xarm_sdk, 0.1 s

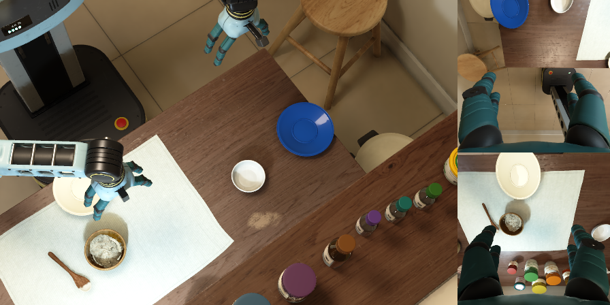R 555 -60 226, 0 0 -100, 0 100 0, 112, tips 19 -66 131, 19 66 131, -19 66 131, -19 -66 131. L 434 343 305, 0 0 -100, 0 -100 0, 112, tips 19 66 131, 19 -66 131, -19 -66 131, -19 66 131. Camera 996 -143 1678, -25 22 -94, 58 81 4
right.set_servo_cartesian([555.4, -60.0, 225.9, -179.9, -0.1, -180.0])
right.set_gripper_position(850)
right.move_thumb(18.6, -65.8, 131.2)
right.move_index(18.6, 65.7, 131.2)
right.move_middle(-18.6, 65.7, 131.2)
right.move_ring(-18.6, -65.7, 131.2)
left.set_servo_cartesian([433.6, 342.7, 305.4, 179.9, 0.1, 0.0])
left.set_gripper_position(850)
left.move_thumb(18.6, 66.1, 131.0)
left.move_index(18.6, -66.2, 131.0)
left.move_middle(-18.6, -66.2, 131.0)
left.move_ring(-18.6, 66.2, 131.0)

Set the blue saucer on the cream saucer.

right.set_servo_cartesian([555.6, -60.7, 226.3, -179.9, -0.1, -180.0])
left.set_servo_cartesian([433.5, 343.4, 305.5, 179.9, 0.1, 0.0])
left.move_thumb(18.6, 65.1, 131.0)
left.move_index(18.6, -65.2, 131.0)
left.move_middle(-18.6, -65.2, 131.0)
left.move_ring(-18.6, 65.2, 131.0)
